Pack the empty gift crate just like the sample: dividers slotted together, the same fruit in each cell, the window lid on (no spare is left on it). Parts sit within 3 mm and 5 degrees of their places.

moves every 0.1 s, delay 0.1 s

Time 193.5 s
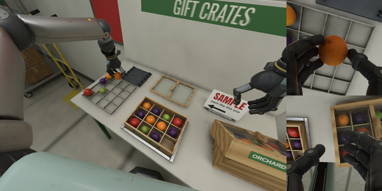C550 R595585312499600500590500456030t500476644i523523646m500523646r477523646e628505246 L457622396504598517592503461046t500530645i523475646m500467647r477475645e412529326

L530500454496513499500
L530499455497512499500e501494498
L531499455497512499500e506493500
L531499455496512499500
L531499455496513499500
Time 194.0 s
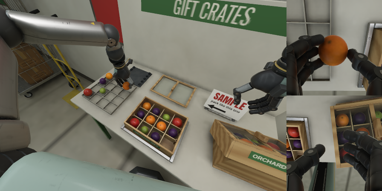C550 R595585312499600500590500456030t500476644i523523646m500523646r477523646e628505246 L475622371509599510580499440046t500530645i523475646m500467647r477475645e411525324

L531500456496513500500
L531500455496512500500t500489497i500501500m500513497r500501500
L531499455496512500500
L530499455496512500500
L530499454496512500500
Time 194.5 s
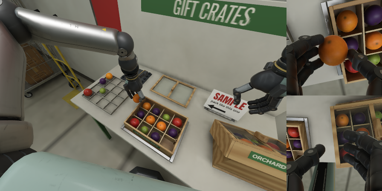C550 R595585312499600500590500456030t500476644i523523646m500523646r477523646e628505246 L492622347510599501563494423046t500530645i523475646m500467647r477475646e418523326

L531499454496513500500e530495505
L532499455497513500500
L531499455497512501500
L531499454496512501500
L531499455496512501500
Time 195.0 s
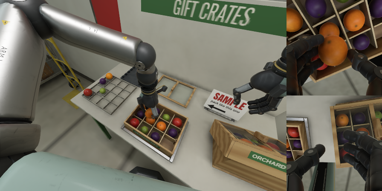C550 R595585312499600500590500456030t500476644i523523646m500523646r477523646e628505246 L510622322508599492544490411045t500530645i523475646m500467647r477475646e435521329

L529500456497512501500
L529503456497512501500
L527508460497510501500
L519518471498507500500
L510526484499504500500
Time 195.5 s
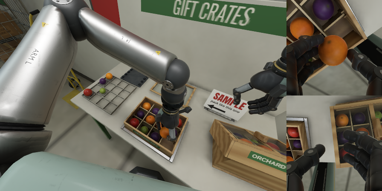C550 R595585312499600500590500456030t500476644i523523646m500523646r477523646e627505246 L526624299503599485524485404045t500530645i523475646m500467647r477475646e459523329

L503527493499502500500
L500522498
L499511499500500499500
hold
L499499499
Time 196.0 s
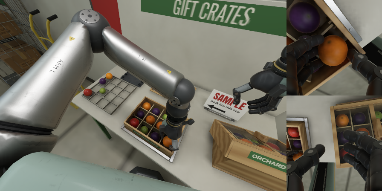C550 R595585312499600500590500456030t500476644i523523646m500523646r477523646e627505246 L529636295502599484520484403045t500530645i523475646m500467647r477475646e466531329

hold
hold
hold
L498499499
L497499500
hold
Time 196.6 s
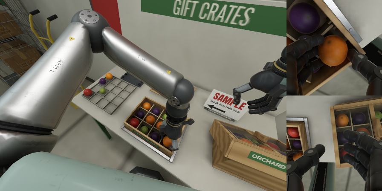C550 R595585312499600500590500456030t500476644i523523646m500523646r477523646e627505246 L529636295502599484520484403045t500530645i523475646m500467647r477475646e466531330

hold
hold
R494504507501500500500 L499502499t500495499i500501500m500507499r500501500
R489509517502501499500 L498505499500500499500t500501500i500501500m500501500r500501500
R483514528503502499500 L498503499i500499500m500499500r500499500
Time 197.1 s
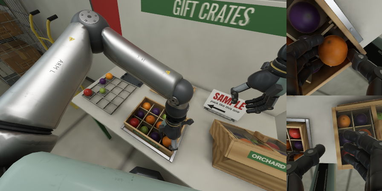C550 R594586315499600501590501455030t500476644i523523646m500523646r477523646e627505248 L529637295502599484520484403046t500530645i523475646m500466647r477475646e465531330

R479517536504502499500 L498499500
R477519539504502498500 L498494500t500500499i500498500m500499500r500498500
R476520541505502498500 L499490499t500501500i500498500m500499500r500498500
R476521541505502499500 L499483500t500505500i500493500m500496500r500493500e496487497
R477521540505502499500 L498476501t500508500i500489500m500493499r500490500
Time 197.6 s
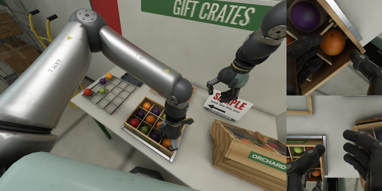C550 R583597336503600507588501452030t500476644i523523646m500523646r477523646e618506266 L529635295503599484519483403050t500532644i523473646m500464647r477473646e465531330

R476520541506502498500 L492468504501498500500t500507500m500495499r500491500
R476520541506502498500e477517537 L484465508501495500500i500494501m500498500r500494501
R476520541505502499500e476520536 L471475514501490500500m500501500
R476521541505502499500 L460488517501486501500m500502500
R475521542505502498500 L455493519501484501500m500502500r500499500
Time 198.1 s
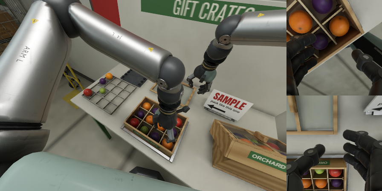C550 R570609359505599515586503449030t500476644i523523646m500523646r477523646e605513286 L520620300505599486530485406062t500539645i523462647m500460647r477463647e453520329

R476520542505502498500 L454493520502484501500m500502500
R477520541505502498500 L454493519502484501500
R478520540506501498500 L456493518502485501500e450497490
R479522538506501498500 L456493519502484502500e452497487
R482523533504502498500 L456493519501484502500e454500485
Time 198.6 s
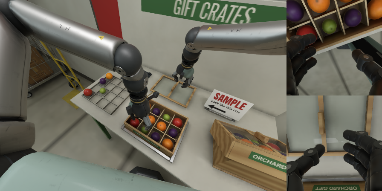C550 R558621382509597522584504446030t500476644i523523646m500523646r477523646e586524302 L496616311507599491557489419060t500539645i523462647m500462647r477462647e424519326

R488526522503501499500e476531515 L456493519501485502500
R494527511e489530510 L456492519502485502500
R500524503 L457492518502484502500
R501518499 L458492518502484502500
R501510498 L457493519501484502500e468502476
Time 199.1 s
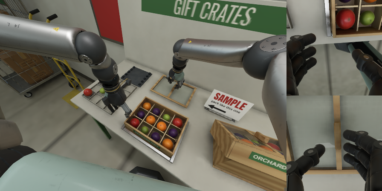C550 R554634391511596525584505445030t500476644i523523646m500523646r477523646e576537309 L471613321507600495579492440060t500539645i523462647m500462647r477462647e399521315

L457493519501485503500e473498476
L457492518501485503500e475503478
L457492519501484502500e478506479
L457493519501484502500e481502479
R501500498 L457492519501484503500e484502481
